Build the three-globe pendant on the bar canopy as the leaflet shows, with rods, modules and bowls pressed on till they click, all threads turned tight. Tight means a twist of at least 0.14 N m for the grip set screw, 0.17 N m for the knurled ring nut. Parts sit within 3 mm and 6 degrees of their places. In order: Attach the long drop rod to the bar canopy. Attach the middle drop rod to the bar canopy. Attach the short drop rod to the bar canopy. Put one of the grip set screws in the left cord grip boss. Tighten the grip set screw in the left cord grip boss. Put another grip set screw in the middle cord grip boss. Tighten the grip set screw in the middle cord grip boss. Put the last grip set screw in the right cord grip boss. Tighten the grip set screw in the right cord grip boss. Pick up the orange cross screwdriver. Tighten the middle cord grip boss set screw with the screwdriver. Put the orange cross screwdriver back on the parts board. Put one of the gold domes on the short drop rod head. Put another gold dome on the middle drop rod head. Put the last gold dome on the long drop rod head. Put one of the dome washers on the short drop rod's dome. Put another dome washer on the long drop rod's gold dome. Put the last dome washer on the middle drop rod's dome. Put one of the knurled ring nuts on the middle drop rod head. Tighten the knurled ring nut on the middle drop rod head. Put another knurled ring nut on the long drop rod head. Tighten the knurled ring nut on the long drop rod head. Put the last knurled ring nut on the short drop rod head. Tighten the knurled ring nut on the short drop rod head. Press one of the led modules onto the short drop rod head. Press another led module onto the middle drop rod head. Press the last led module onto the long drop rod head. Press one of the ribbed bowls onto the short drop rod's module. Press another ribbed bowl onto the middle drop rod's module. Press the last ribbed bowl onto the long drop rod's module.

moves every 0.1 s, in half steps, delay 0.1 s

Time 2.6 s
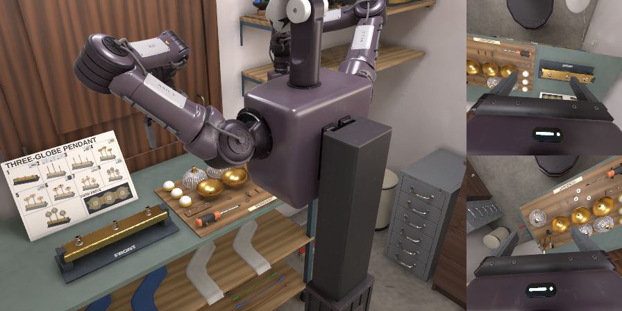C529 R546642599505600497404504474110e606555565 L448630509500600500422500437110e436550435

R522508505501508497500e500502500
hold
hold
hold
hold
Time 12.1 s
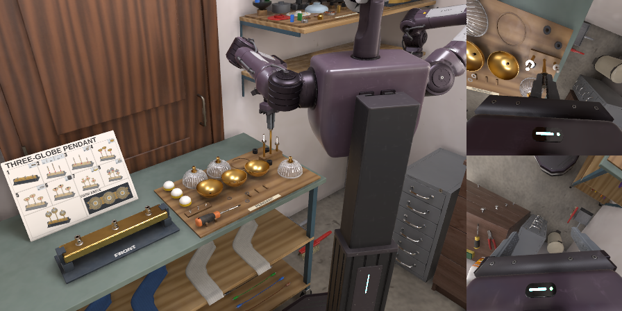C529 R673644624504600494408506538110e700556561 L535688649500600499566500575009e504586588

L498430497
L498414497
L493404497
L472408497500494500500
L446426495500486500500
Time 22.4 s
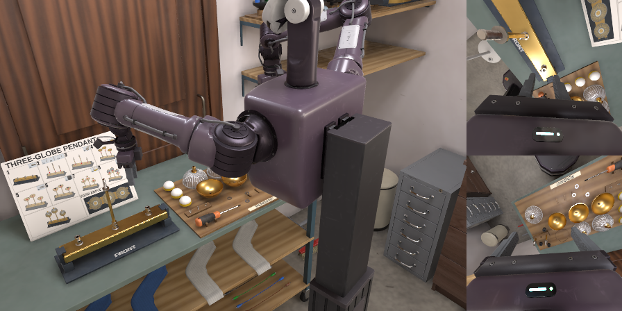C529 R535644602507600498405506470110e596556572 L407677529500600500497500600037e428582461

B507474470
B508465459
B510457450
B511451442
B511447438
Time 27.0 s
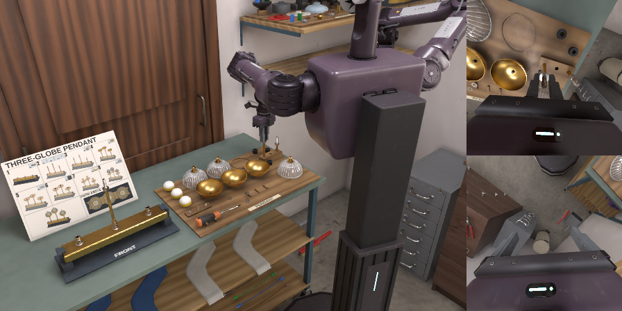C529 R651644637505600494402506521110e689556580 L527702643500600499566501575019e505597580

hold
L499498496
hold
hold
hold
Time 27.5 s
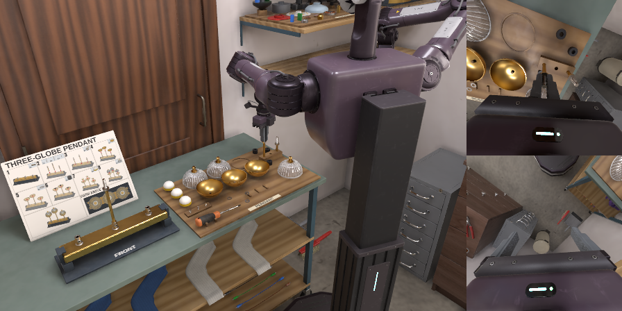C529 R651644637505600494402506521110e689556580 L527702643500600500566500575009e504597580

hold
hold
L498478497
L498458497e504472499
L498446497
L495442496500498500500
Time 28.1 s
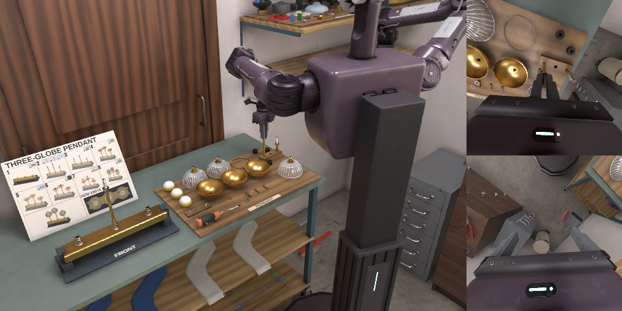C529 R651644637505600494402506521110e689556580 L527696643500600500566500575009e504594579

L475434488500494500500
L452430478500490500500
L432438473499486498500
L426452472499484498500
L440466474498486501500
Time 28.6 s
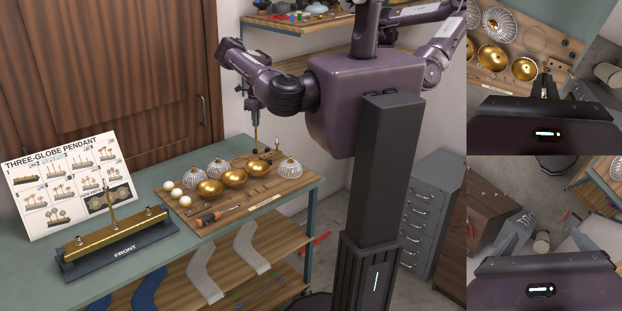C529 R651644637505600494402506521110e689556580 L516679639501600500559500581009e494583573

L458478480498490501500
L478490488500494500500
hold
hold
hold
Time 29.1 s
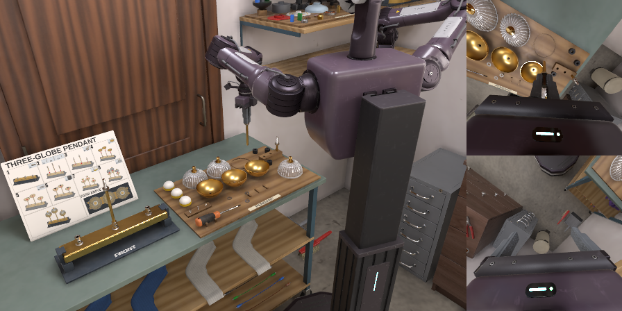C529 R651644637505600494402506521110e689556580 L508675636500600500554500584009e488580568

B500501501
B498509510
L498498497 B495522527
B492536543
B489546554
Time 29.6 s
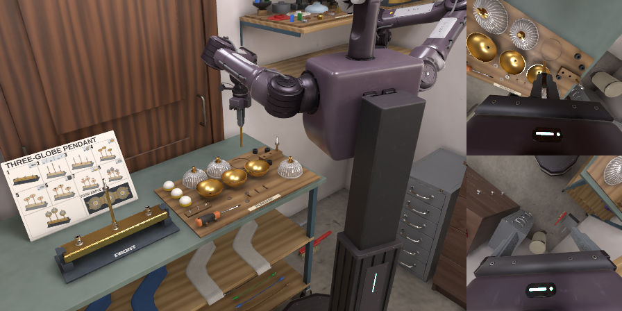C529 R640645637504600494401505516110e683556581 L498675629499600499549501587009e482580561

B488550558
B489546555
B491536543
B494522527
B498509512
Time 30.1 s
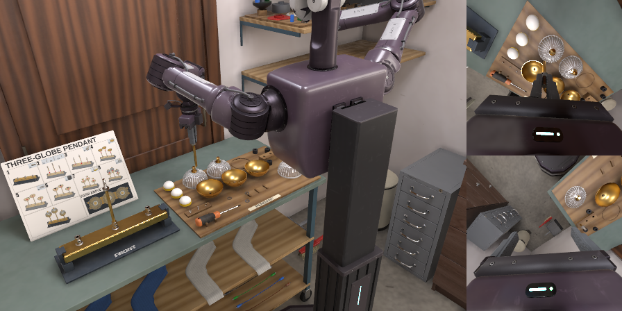C529 R589643628507600496400507496110e645556584 L451676592502600501531499595009e452580524

B501509512
B502522526
B501537543
B501546554
B501550558
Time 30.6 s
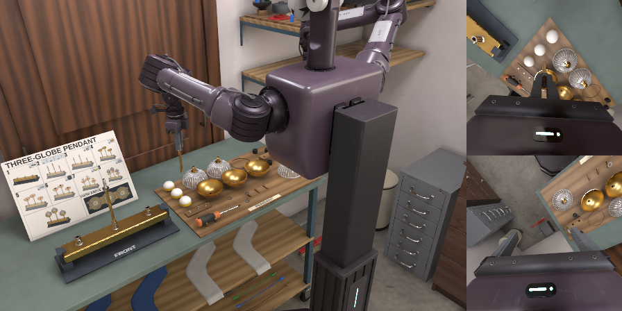C529 R569645628506600496401505486110e626555586 L435675577499600499521501598009e441581508

B501547553
B501537542
B500522526
B499507510
hold
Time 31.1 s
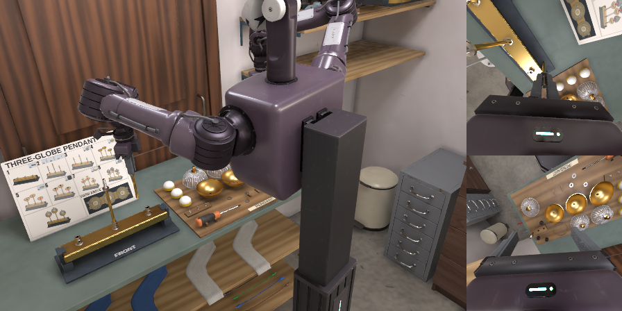C529 R527644612508600498405507470110e591556583 L403676541501600501505499600009e421580473

hold
hold
hold
hold
hold
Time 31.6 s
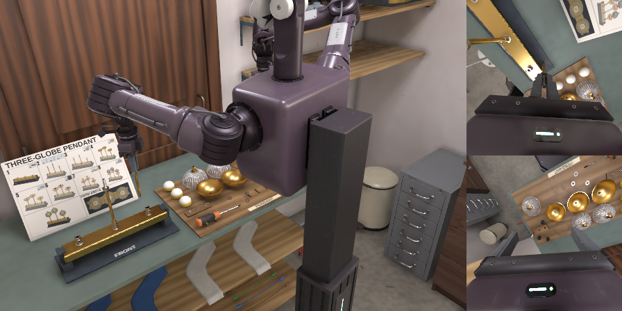C529 R528644613507600498405506470110e590555583 L404676542501600500505500600009e421580473

hold
hold
hold
L493476490500498500500
L483456478500494500500
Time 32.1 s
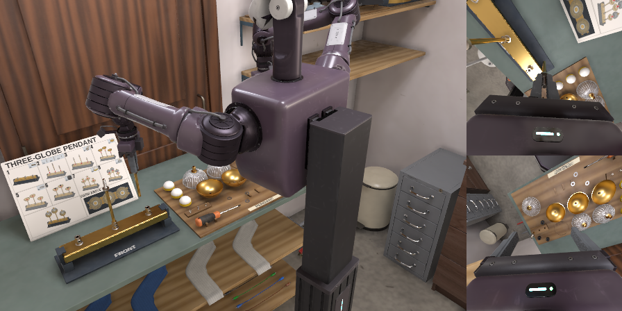C529 R530644614507600497405506471110e590556583 L405675543500600500505500600009e421580473

L467446457500490500500
L453446440500486500500
L445454431500482500500
L439466425500480500500
L438476423500478500500
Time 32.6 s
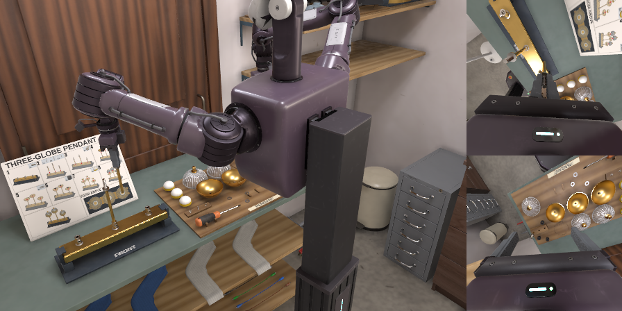C529 R529644613507600498405506471110e590556583 L393661529500600500492500600009e419575462

L435482423500478500500e495496460
L435490423500478500500e497498466
L437498422498478501500
L438510423498480501500
L440522427500480500500
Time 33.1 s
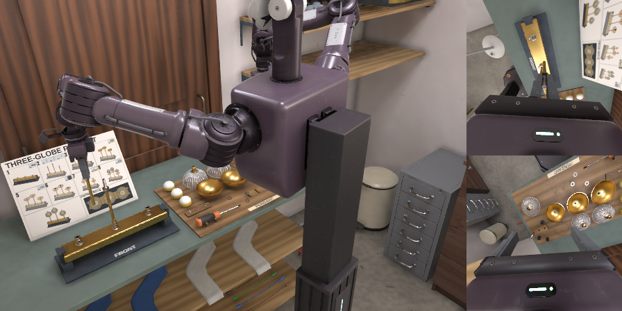C529 R529644613507600498405506471110e590556583 L375659507500600500471500596009e417574448

L453538442500484500500
L468548459499490503500
L486542478499494503500
L498528494
L504512499
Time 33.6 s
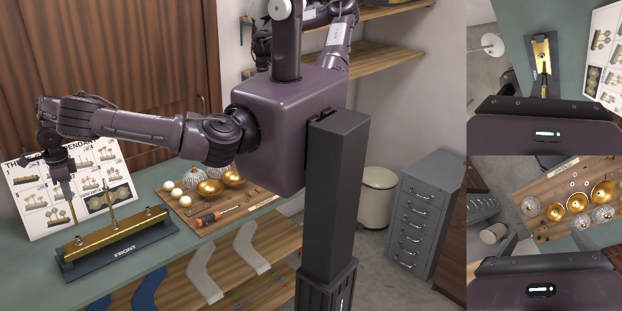C529 R529644613507600498405506471110e590556583 L365670496500600500461500592009e415581443

L504502499
hold
hold
hold
hold
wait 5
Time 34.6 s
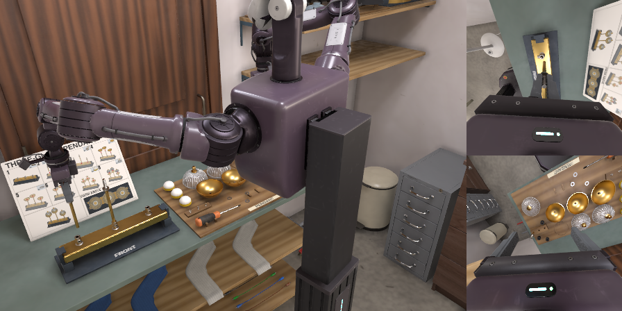C529 R529644613507600498405506471110e590556583 L365671496500600500461500592009e415581443

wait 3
L500510488
L495524482502500499500
L495526482
L497520488
L501518494
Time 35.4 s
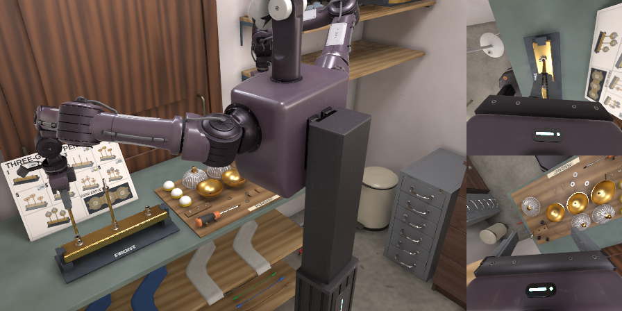C529 R529644613507600498405506471110e590556583 L364676493500600501461500592009e415584442

L503516498
hold
hold
L503498498
hold
hold
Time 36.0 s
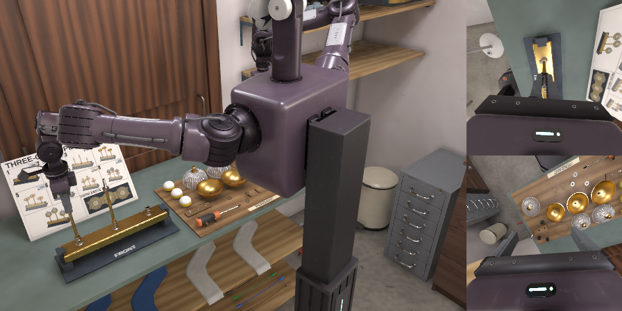C529 R529644613507600498405506471110e590556583 L364679493500600500461500592009e414585442

hold
L502514499
L502528499
L502530499
L502524499
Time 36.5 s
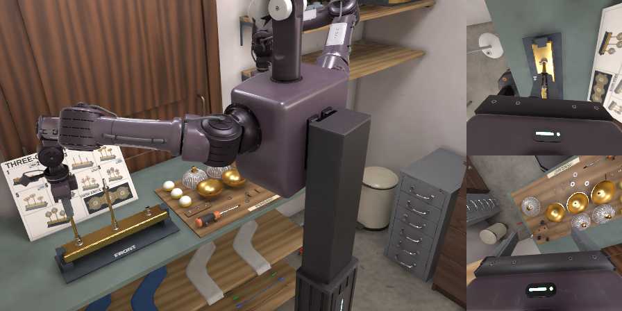C529 R529644613507600498405506471110e590556583 L364683493501600500461500592009e414587443

L502516499
hold
hold
L502504499
L503496498
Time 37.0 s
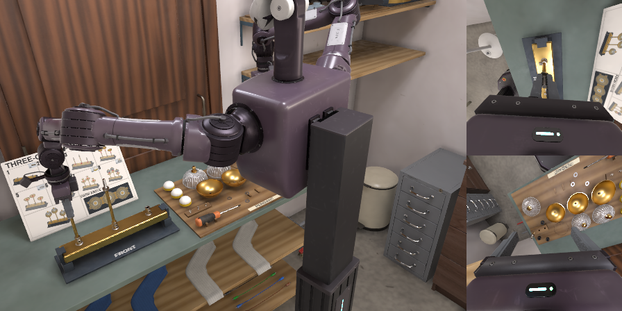C529 R529644613507600498405506471110e589556583 L364684493500600500461500592009e414588444

L503494498
L503492498
hold
hold
hold
L502494499
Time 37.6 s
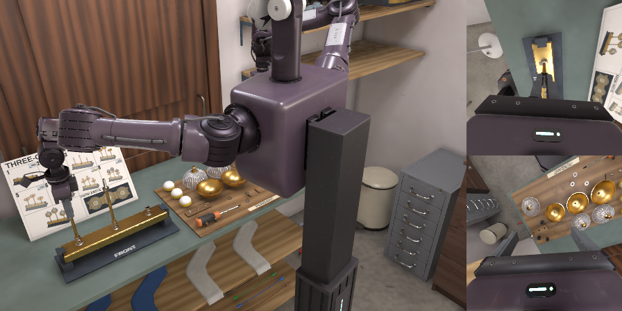C529 R529644613507600498405506471110e590556583 L364684493500600500461500592009e414587442

L502496499500500500516
hold
hold
hold
hold
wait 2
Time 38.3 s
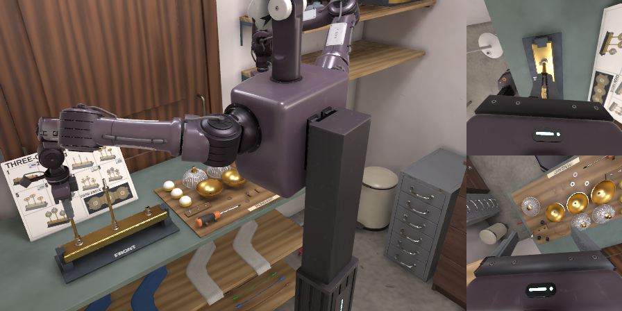C529 R529644613507600498405506471110e590556583 L364684493501600500461500592009e414588443

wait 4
L503500498
hold
hold
hold
L503478498
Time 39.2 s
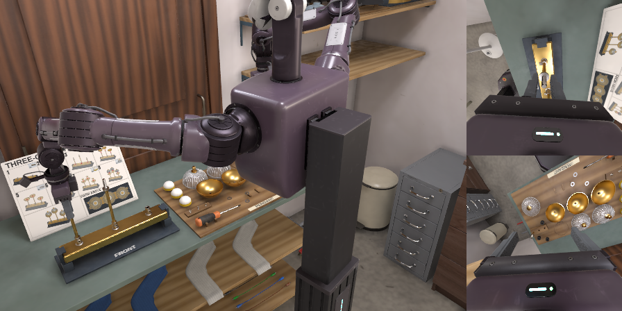C529 R529644613507600498405506471110e590556583 L364683493501600500461500592025e414588443

L504458499500500500512
L512438504500504500500
L524428511500508500500
L543428522500512500500
L561436532500518500500
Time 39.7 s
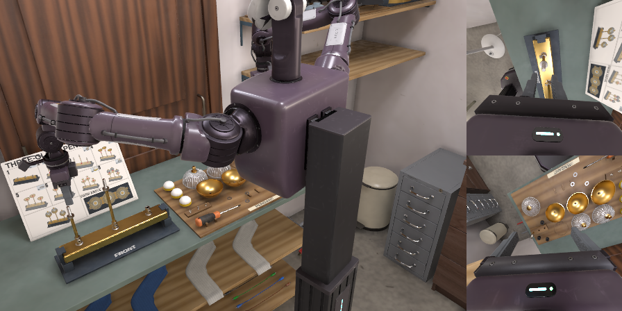C529 R529644613507600498405506471110e590556583 L367669495500600501465500594035e415582440

L573450538500522500500
L580460546500524500500e508470512
L584476548500526500500e509468521
L586490547499528498500e505480526
L583512543499526498500e500496529
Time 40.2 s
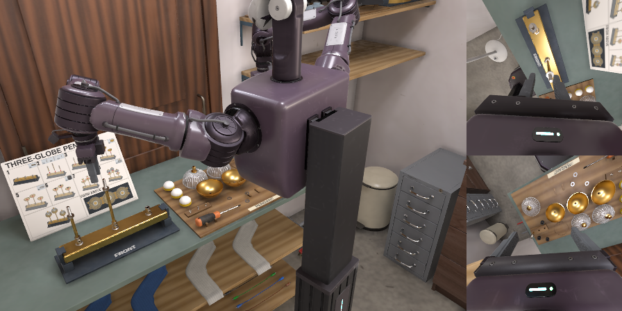C529 R529644613507600498405506471110e590556583 L388659507500600500487500599037e417574439

L575536542500524500500e497504533
L559560531502518499500
L540574521502512499500
L524568511502508499500e489538524
L511550502
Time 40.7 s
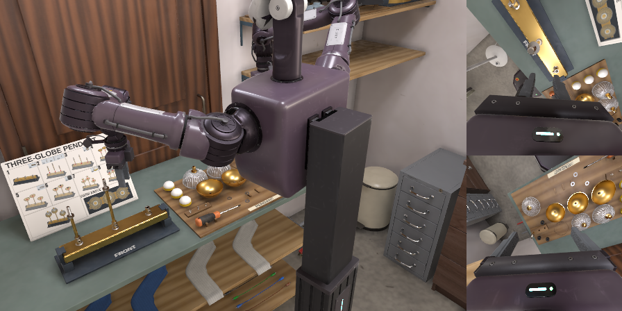C529 R529644614507600498405506471110e590556583 L404673517500600500505500600037e416577447

L503526498
hold
hold
hold
hold
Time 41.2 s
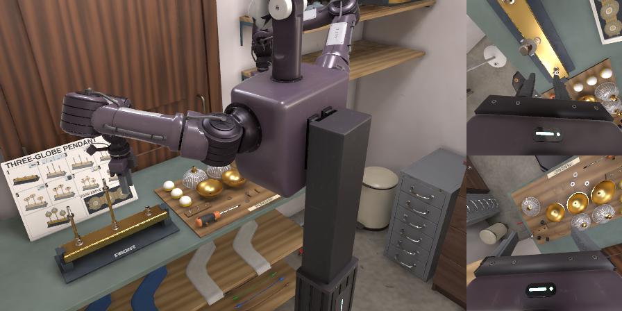C529 R529644613507600498405506471110e590556583 L405678517500600501505499600037e415581448

hold
L498500497
L498500497
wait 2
B500500499
B500493491
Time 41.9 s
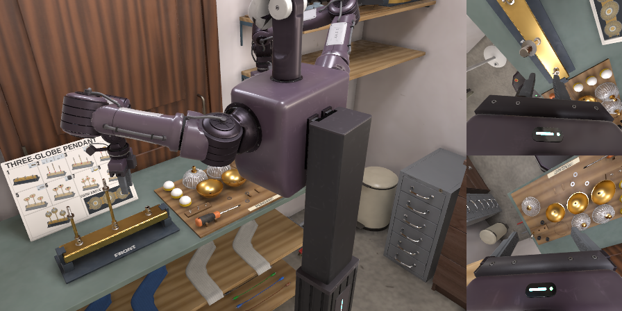C529 R529644613507600498405506471110e590556583 L404678517501600501505499600037e415581448

B499481475
B498469459
B498459446
B497453438
B497451436
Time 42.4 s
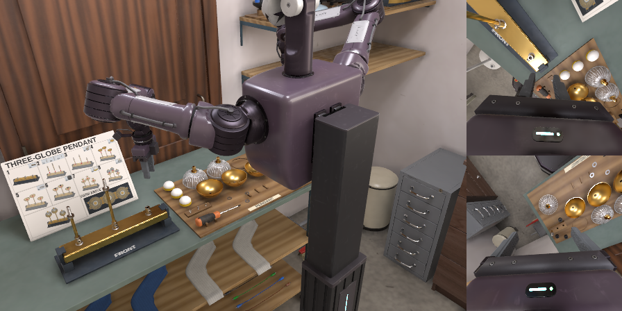C529 R566644625507600496401506487110e622556585 L427678551501600500522499598037e426581481

B497454440
B497461448
B498471461
B499483476
B500493489
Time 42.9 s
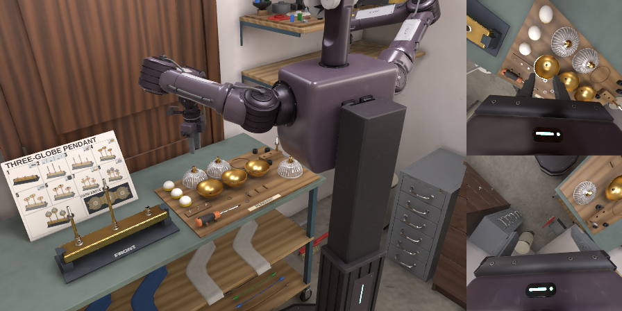C529 R607644630505600495400505504110e652555582 L458677581500600500538500592037e442581510

B503491487
B507480472
B510468456
B512459443
B513453436
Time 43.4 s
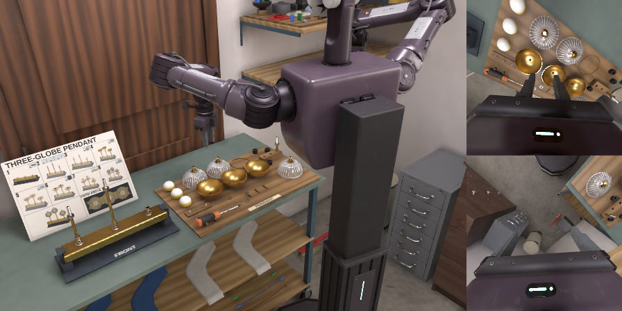C529 R627643632506600495401507515110e667556580 L473678599502600501548499588037e452581529

B513452436
B512456442
B510465451
B507475464
B504487481
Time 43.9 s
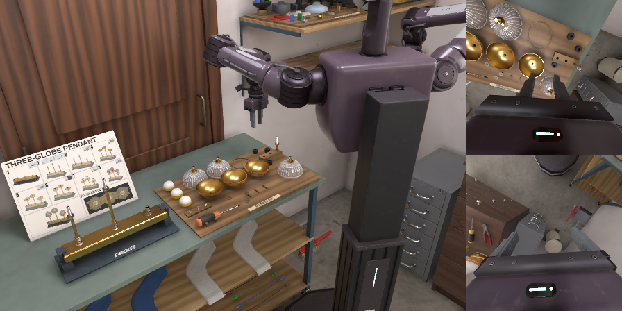C529 R681644631503600494407505537110e708555569 L523677635500600500567500574037e486581574

hold
hold
hold
hold
hold
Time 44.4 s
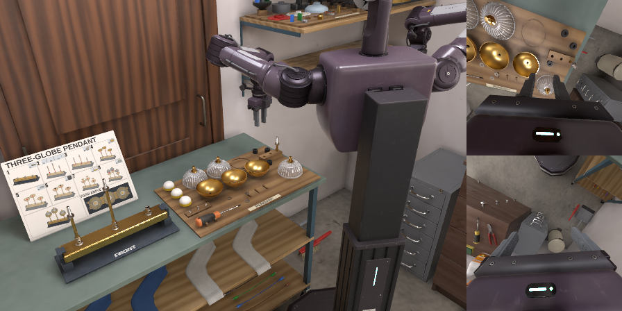C529 R680644631504600494408506538110e709555569 L523678635501600500568499574037e488581575

hold
hold
hold
hold
L510512508500502500500
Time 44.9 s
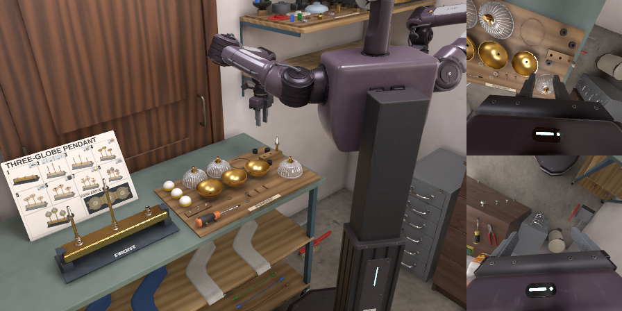C529 R682644631504600494408506538110e709556569 L524678636501600500568499574037e488581576

L526526521500506500500
L539538534500510500500
L548546545501512502500
L552552547501512502500
L553550544502510499500
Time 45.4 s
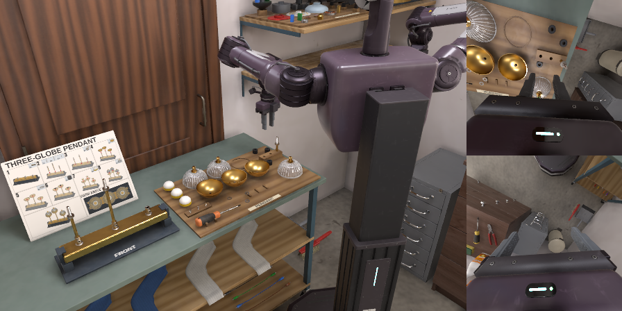C529 R681644631504600494408506538110e709556569 L533688645500600500573500568037e497585585

L544544538502510499500
L534536530501508502500
L525526520500506500500
L515516512502504499500
L505506504
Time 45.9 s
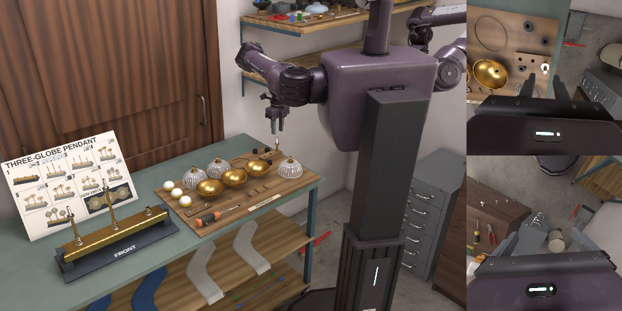C529 R682644631504600494408506538110e709556569 L544698654500600499578500562037e512593595

L499500498
hold
hold
hold
L496518498500500500482
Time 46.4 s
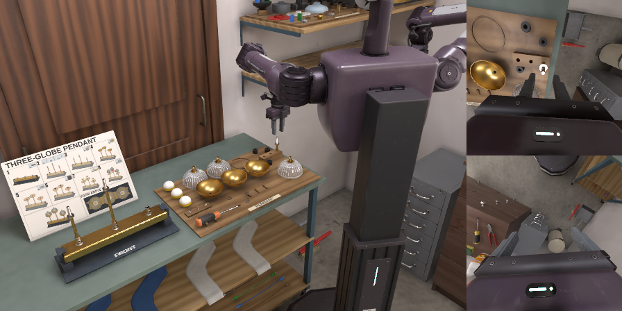C529 R682644631504600494408506538110e709556569 L544699655500600500579500562037e513594596

L493538497
L492548495
L495546496
L498536497
L498524497
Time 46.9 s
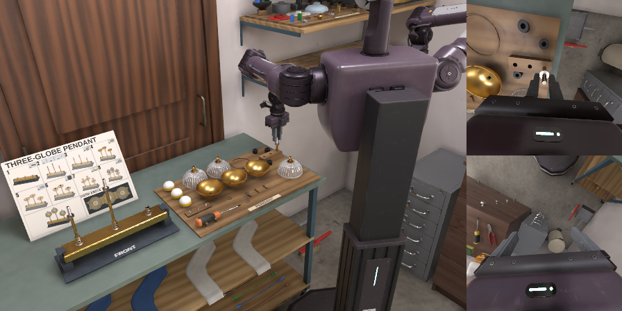C529 R682644631504600494408506538110e709556569 L543710655500600500579500562019e515601597

L499512496
hold
hold
L499498498500500500482
hold
hold
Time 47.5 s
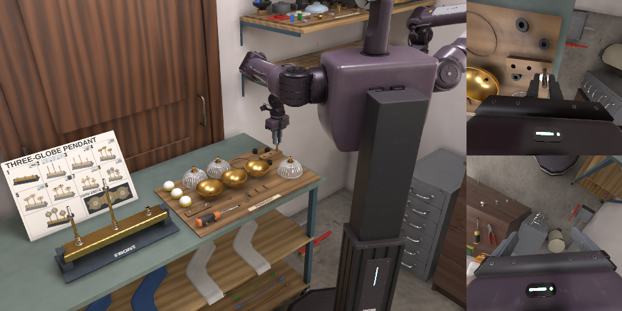C529 R682644631504600494408506538110e709556569 L543712655500600500579500562019e515602597

hold
hold
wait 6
L499498496
hold
hold
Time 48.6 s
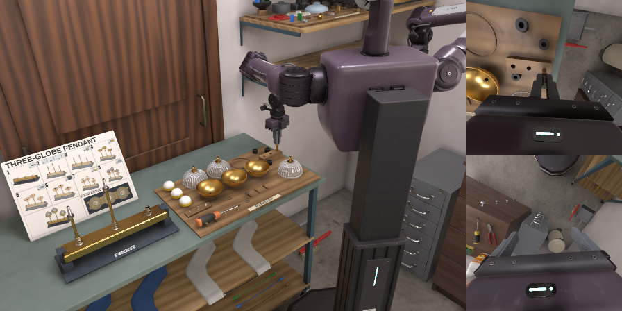C529 R682644631504600494408506538110e709556569 L543712655500600500579500562009e515602597

L498480497
L498462497e499474503
L498452497
L495448496
L477446491500494500500
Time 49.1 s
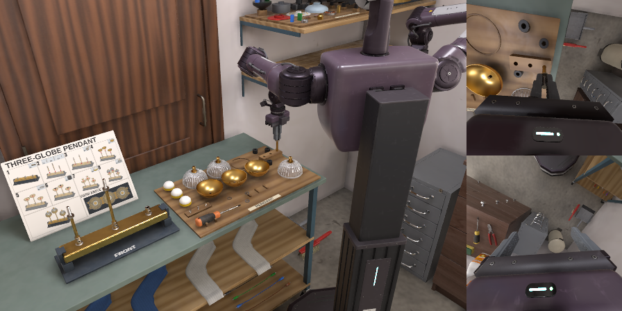C529 R682644631504600494408506538110e709556569 L543705655500600500579500562009e514597597

L457446485500488500500
L437456481500484500500
L428470478500482500500
L436482479500484500500
L457490485500488500500
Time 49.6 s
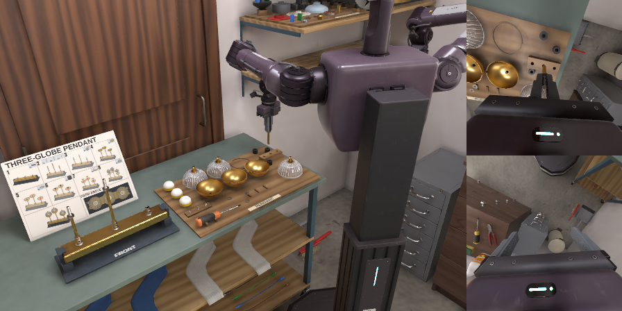C529 R682644631504600494408506538110e709556569 L531693651500600500571500571009e502590590

L478494493
hold
hold
hold
hold
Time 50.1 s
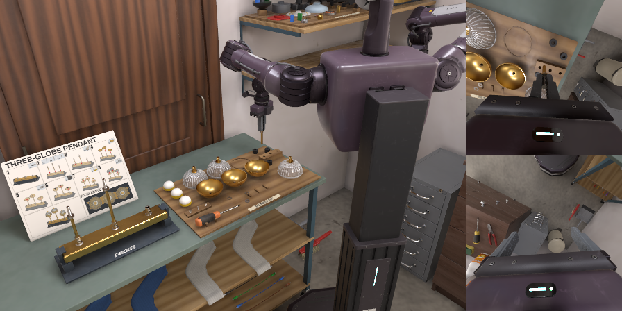C529 R682644631504600494408506538110e709556569 L525692649500600500567500574009e498589587

B498502507
B495506521
B491510536
B487513548
B485515558
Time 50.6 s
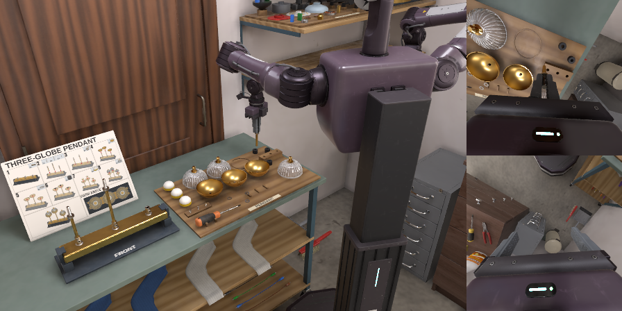C529 R673645634504600494406506532110e704556573 L516692643499600500563501578009e492589578

B483517565
B481518569
B481519570
B482518568
B484516563
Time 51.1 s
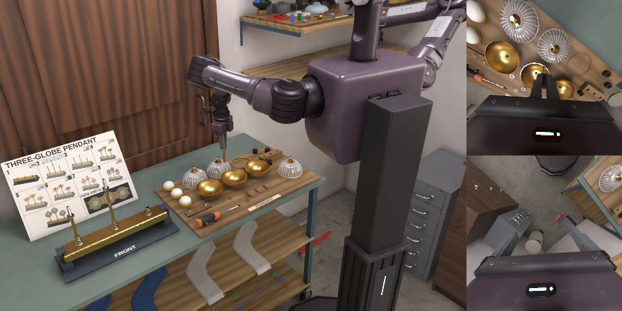C529 R633644636506600495400506508110e679556585 L478692606500600500541500591009e472589538

B486514554
B489512543
B492508531
B496504517
hold
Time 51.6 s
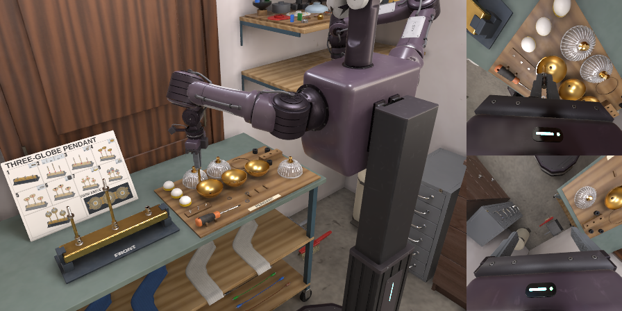C529 R603644631507600497401506489110e658555591 L457692572500600501523499597009e464589505

hold
hold
hold
hold
hold
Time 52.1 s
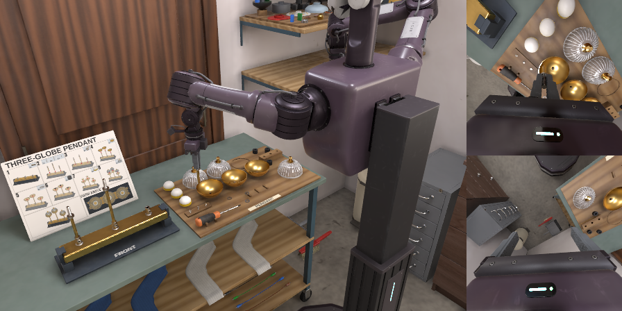C529 R602644632506600496401506488110e657556591 L457692572499600500522500598009e464589504

hold
hold
hold
hold
L485494481500494500500
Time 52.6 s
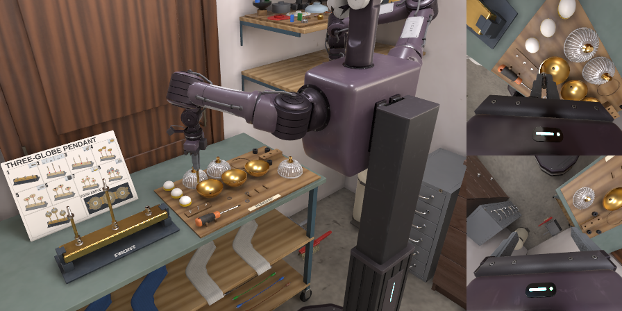C529 R602644632506600496401506488110e657556591 L457692571500600500522500598009e464589504

L469490463500488500500
L451486446502482499500
L438482435500478500500
L432480429500474500500
L435482430500474500500
